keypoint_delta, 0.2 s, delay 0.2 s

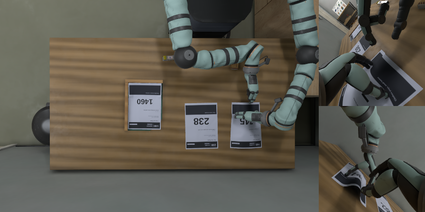R 414 1247 29, 1 79 -62, 1 -62 -79, 18, tips 13 18 104, 13 61 105, 6 37 62. L 415 1302 -48, -1 100 0, 100 1 1, 71, tips 14 4 104, 18 -81 105, 4 -79 105. Base. Camera 1313, 2 100 -1, 100 -2 0

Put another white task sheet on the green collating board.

R499537475499503504499498497t500500500i500500500m500500500 L500502500497499500506500500t500499500i500500500m500502500 B500500500
